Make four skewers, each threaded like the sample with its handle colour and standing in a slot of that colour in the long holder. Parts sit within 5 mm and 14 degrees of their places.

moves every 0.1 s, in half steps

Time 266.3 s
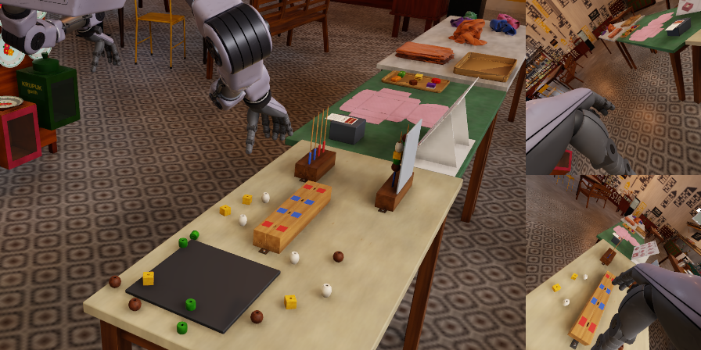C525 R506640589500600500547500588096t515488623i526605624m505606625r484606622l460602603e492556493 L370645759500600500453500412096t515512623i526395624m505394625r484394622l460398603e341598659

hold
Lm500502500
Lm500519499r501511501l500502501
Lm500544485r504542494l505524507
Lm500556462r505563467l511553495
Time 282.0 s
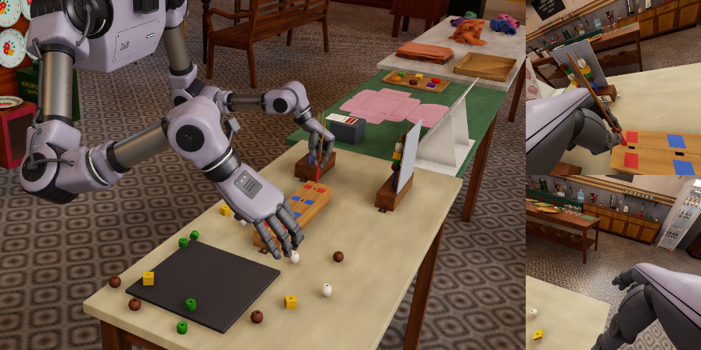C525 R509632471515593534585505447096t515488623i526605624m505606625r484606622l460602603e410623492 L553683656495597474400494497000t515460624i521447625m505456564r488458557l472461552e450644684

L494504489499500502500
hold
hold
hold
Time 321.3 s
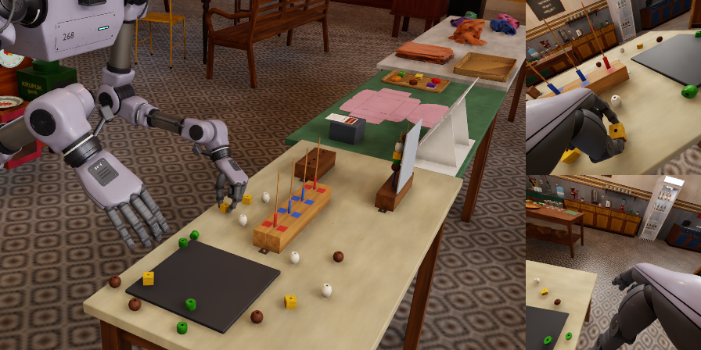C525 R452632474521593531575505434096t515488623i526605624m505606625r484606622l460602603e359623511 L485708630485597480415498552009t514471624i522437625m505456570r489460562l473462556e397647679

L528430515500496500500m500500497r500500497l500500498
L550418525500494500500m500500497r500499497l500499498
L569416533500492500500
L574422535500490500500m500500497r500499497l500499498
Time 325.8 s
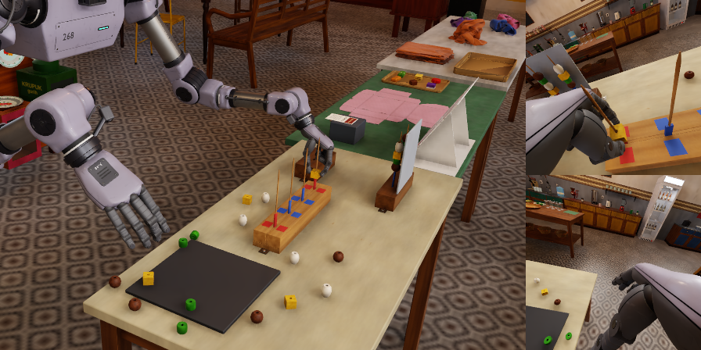C525 R452632474521593531575505434096t515488623i526605624m505606625r484606622l460602603e359623511 L551688654491597478403496522014t514474624i522434625m505455563r488458556l472460552e452637688

L492460533500502500500i501493500m500500506r500503506l501502505
L478466554500504500500m500500506r500502506l500501505
L452486553500508500500m500501505r500501505l500501504
L433510531498512499500m500501504
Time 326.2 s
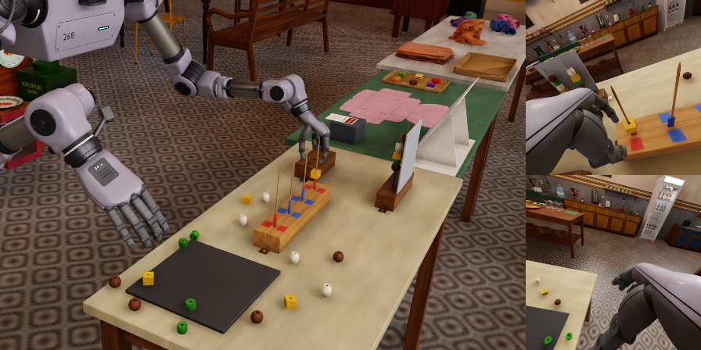C525 R452632474521593531575505434096t515488623i526605624m505606625r484606622l460602603e359622511 L548680661491597478403496524024t514480624i523427625m505456570r489461563l473462557e448635701

L420538503497514501500t501501500m500500503
L420556482498514499500r500500501
L422564469498514499500
L425564466498512499500
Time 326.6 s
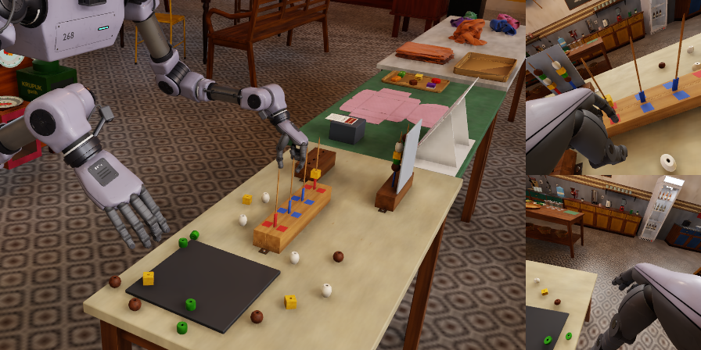C525 R452632474521593531575505434096t515488623i526605624m505606625r484606622l460602603e359623511 L531689661489597479406497533025t515481624i523426625m505456574r489460565l473463559e435638706

L434556471498510499500
L450544475498508499500
L466530483500506500500
L479518488500504500500
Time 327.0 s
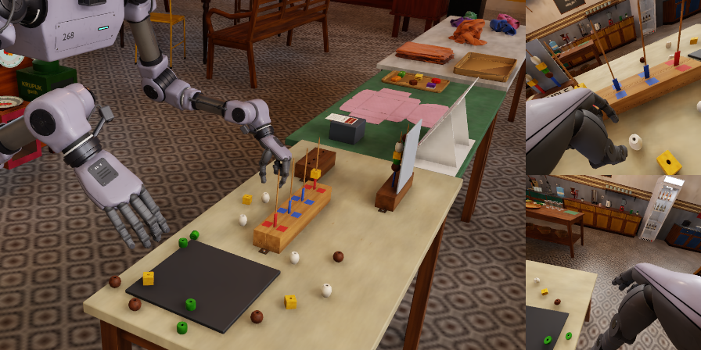C525 R452632474521593531575505434096t515488623i526605624m505606625r484606622l460602603e359623511 L519700655489597479408498540025t515481624i523426625m505456574r489460566l473463559e426642702

L489508495
hold
hold
hold
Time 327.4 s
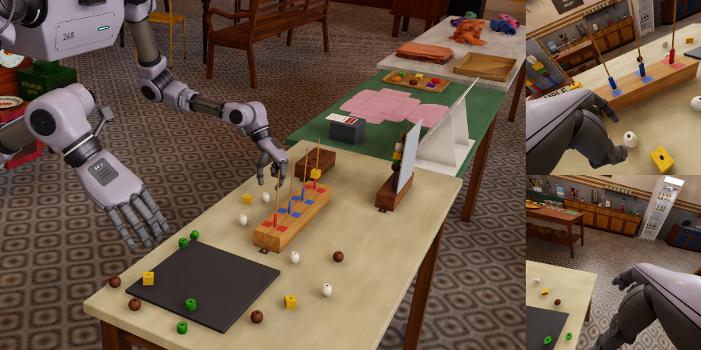C525 R452632474521593531575505434096t515488623i526605624m505606625r484606622l460602603e359623511 L517701654488597479409498541025t515481624i523426625m505456574r489460566l473463559e424643702

L494524493
L489546486t500498500i500501500
L486546483t500495500i500505500
L490532487t499491500i499508500
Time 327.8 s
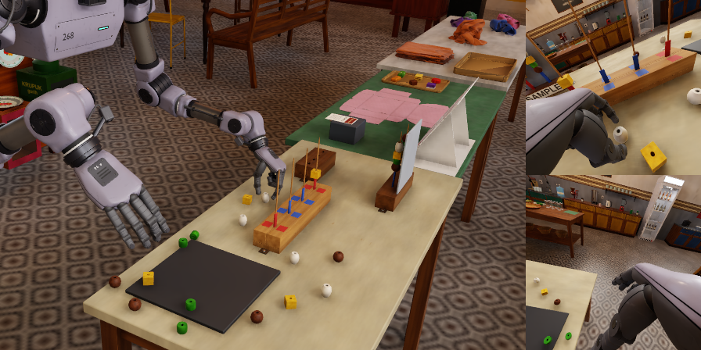C525 R452632474521593531575505434096t515488623i526605624m505606625r484606622l460602603e359623511 L515708652488597479409498541022t515479624i523428625m505456574r489460566l473463559e423644698

L495518496t500490500i499510500
Lt500496499i500503499
L500500500t500501500i500501500
Lt500499500i500502500
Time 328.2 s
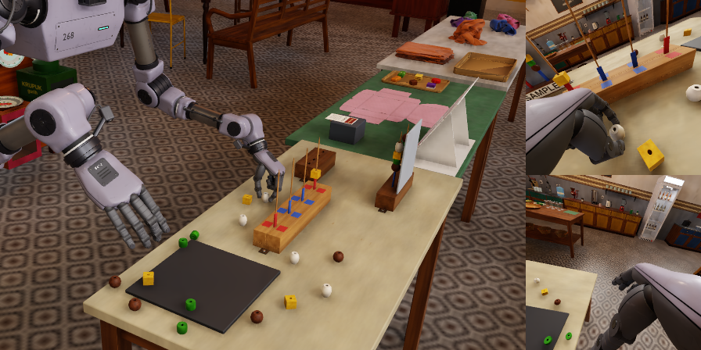C525 R452632474521593531575505434096t515488623i526605624m505606625r484606622l460602603e359623511 L514710652488597479409498541013t515473624i522434625m505456574r489460566l473463559e423645696

Lt500494499i499507499m500500498r500499499l500500499
Lt501491498i499509498m500500497r500500497l500500497
L500496500m500500497
L502474501t501492498i499508498m500500497r500500497
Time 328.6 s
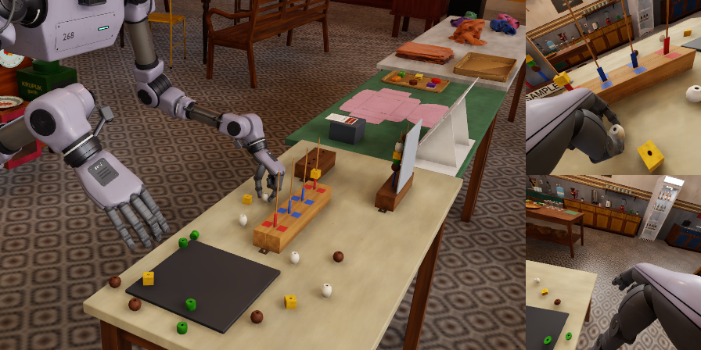C525 R452632474521593531575505434096t515488623i526605624m505606625r484606622l460602603e359623511 L514710651488597479409498541009t515471624i522437625m505456572r489460563l473463557e423645696

L505448504m500500497r500500497l500500498
L519424511m500500497l500500498
L536408518m500500497r500500497l500500498
L548398524t502492498m500500497r500499497l500499498
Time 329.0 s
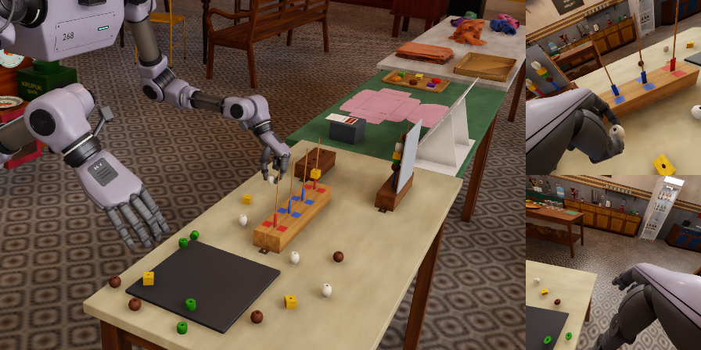C525 R452632474521593531575505434096t515488623i526605624m505606625r484606622l460602603e359623511 L519693654489597479409498541009t514471624i522437626m505456567r489460560l473463554e426642703

L552398526
L552406526m500500497r500499498l500499498
L557408525
L561410525
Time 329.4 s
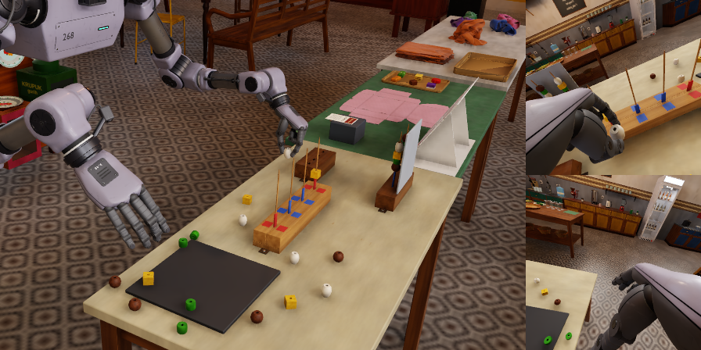C525 R452632474521593531575505434096t515488623i526605624m505606625r484606622l460602603e359623511 L531673660488597479409498541009t514471624i522437626m505456564r488459557l473461552e438634713

L566408523m500499498r500499499l500499499
L572414515
L577424504
L573448489500502500500
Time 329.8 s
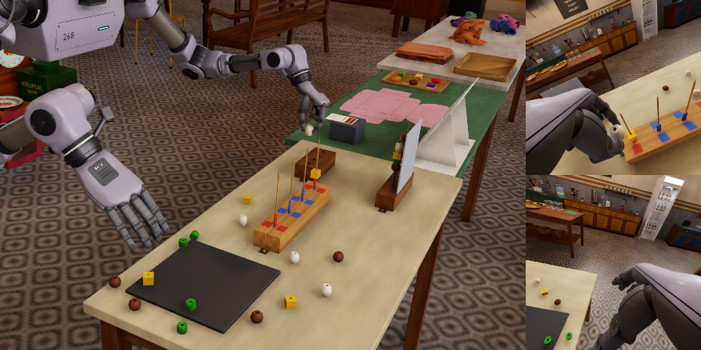C525 R452632475521593531575505434096t515488623i526605624m505606625r484606622l460602603e359623511 L546656662488597478409498541010t515471624i522437626m505455563r488458556l472461551e453626713

L561470477
L541488477
L525496483
L512500492
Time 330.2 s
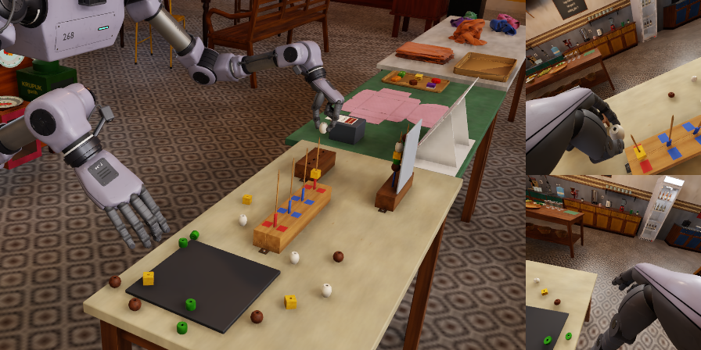C525 R452632474521593531575505434096t515488623i526605624m505606625r484606622l460602603e359623511 L554653658488597479409498542010t515471624i522437626m505455563r488458556l472461551e462626702

hold
hold
hold
L490502489
L481504478
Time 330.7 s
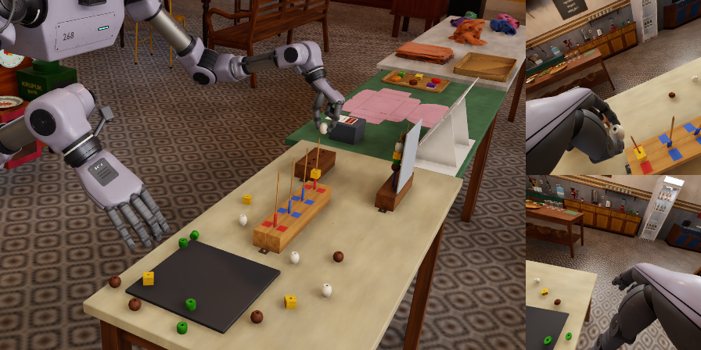C525 R452632474521593531575505434096t515488623i526605624m505606625r484606622l460602603e359623511 L554653658488597479409498542010t515471624i522437626m505455563r488458556l472461551e462627701

L481504478497500501500
L489506486
L496512494
L499522497
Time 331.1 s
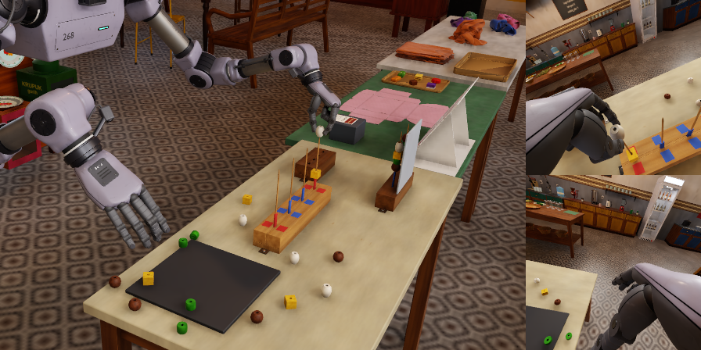C525 R452632474521593531575505434096t515488623i526605624m505606625r484606622l460602603e359623511 L551655654488597478409498542010t515471624i522437626m505455563r488458556l472461551e460629700

L500534500
L500544500
L500558500
L500572500
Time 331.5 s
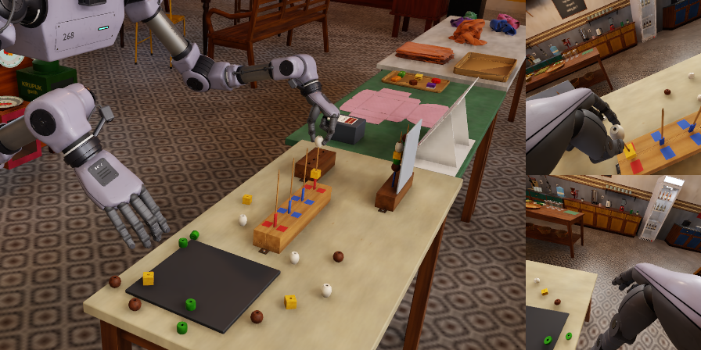C525 R452632474521593531575505434096t515488623i526605624m505606625r484606622l460602603e359623511 L551662654488597478409498542010t515471624i522437626m505455563r488458556l472461551e458631697

L500580500
L500580500
L501560498
L500538500t502495499i500506498r500499499l500499500
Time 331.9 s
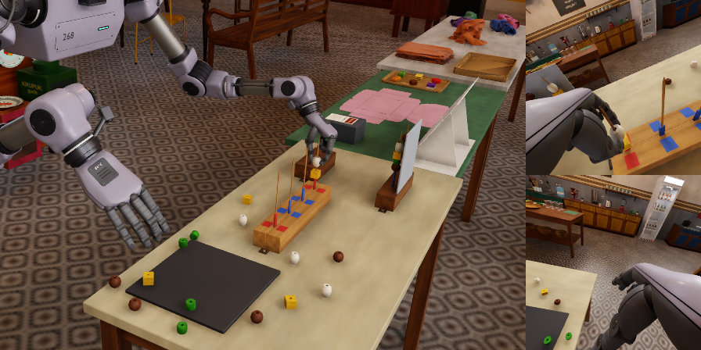C525 R452632474521593531575505434096t515488623i526605624m505606625r484606622l460602603e359623511 L551680653487597478409498542010t515471624i522437626m505455563r488458556l472461551e456634693

L500520500t501498500i500502500r500499500
L500510500502498501500t500501500i500499500r500501500l500501500
Lr500501501l500501500
L500500500500500500500t500501500i500499500
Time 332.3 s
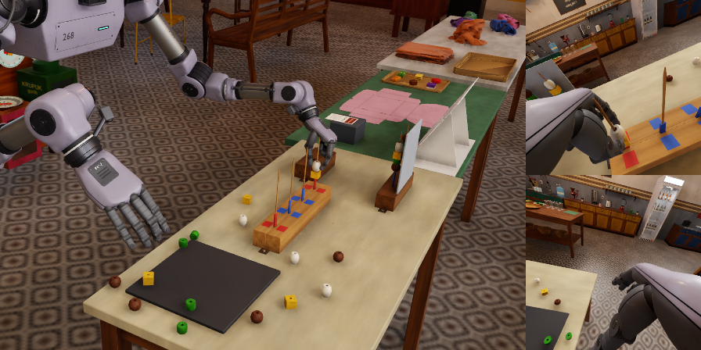C525 R452632474521593531575505434096t515488623i526605624m505606625r484606622l460602603e359623511 L551682653487597478409497541012t515472624i522435626m505455563r488458556l472461551e456634692

Lt500501500i500499500
Lt500503500i500497500
Lt500503500
Li500497500m500501503r500501502l500501502
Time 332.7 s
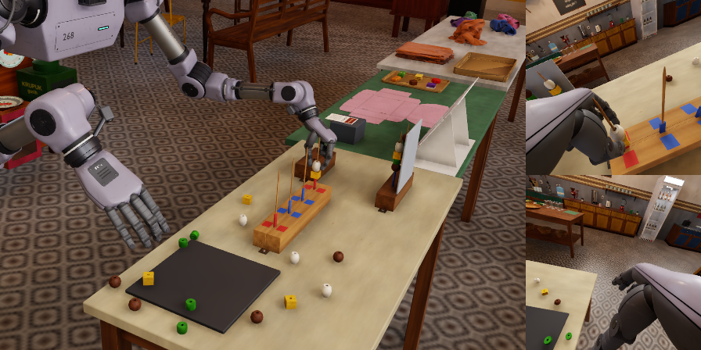C525 R452632474521593531575505434096t515488623i526605624m505606625r484606622l460602603e359623511 L551682653487597478409498541016t515475624i522433626m505455563r488458557l472461551e456634692

L500496500i500498500m500501506r500501505l500501505
L500476500m500500507r500502506l500502505
L500450500500498500500m500500506r500501506l500501505
L497420501497496503500m500500506r500500504l500500504
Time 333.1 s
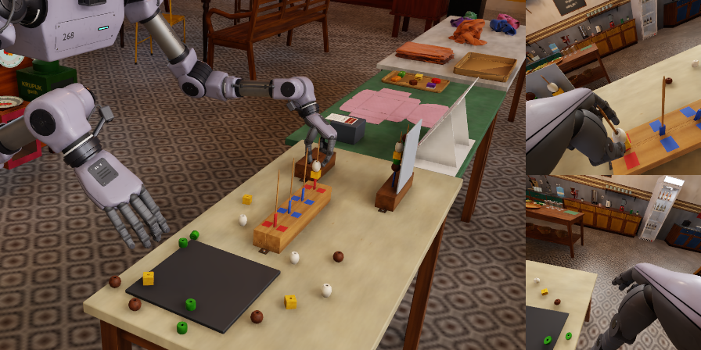C525 R452632474521593531575505434096t515488623i526605624m505606625r484606622l460602603e359623511 L551679653488597478409498541017t515475624i522431626m505456569r489460562l473462556e456634693

L493400501494492504500r500500503
L489390500494490504500t500501500
L486390496493488506500
L486390496490488507500
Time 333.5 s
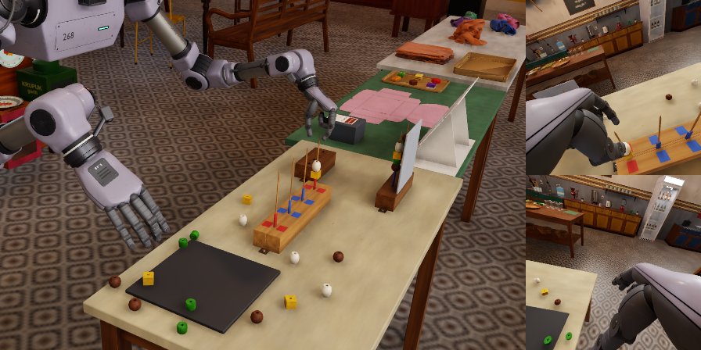C525 R452632474521593531575505434096t515488623i526605624m505606625r484606622l460602603e359623511 L549658653487596474407497536017t515476624i522431626m505456574r489460566l473462559e458630701

L486394496490488507500
L489408495493488506500
L492430494496490505500
L493452497496494505500
